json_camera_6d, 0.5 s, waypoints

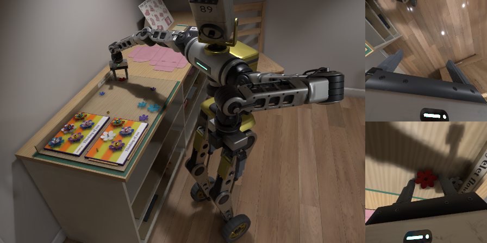R -399 -285 1826, 5 77 63, -98 14 -10, 62. L 122 110 806, 4 77 63, 52 52 -68, 110. Base. Camera 949, -4 -77 -63
{"right": {"position": [-0.399, -0.285, 1.826], "rotation": [0.166, 0.620, -0.767, -0.985, 0.144, -0.097], "gripper": 0.062}, "left": {"position": [0.122, 0.110, 0.806], "rotation": [0.856, -0.355, 0.376, 0.515, 0.524, -0.678], "gripper": 0.110}, "base": [0.000, 0.000, 0.000]}

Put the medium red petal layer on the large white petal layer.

{"right": {"position": [-0.398, -0.281, 1.829], "rotation": [0.166, 0.616, -0.770, -0.985, 0.139, -0.101], "gripper": 0.059}, "left": {"position": [0.122, 0.110, 0.805], "rotation": [0.856, -0.355, 0.376, 0.515, 0.524, -0.678], "gripper": 0.110}, "base": [0.000, 0.000, 0.000]}
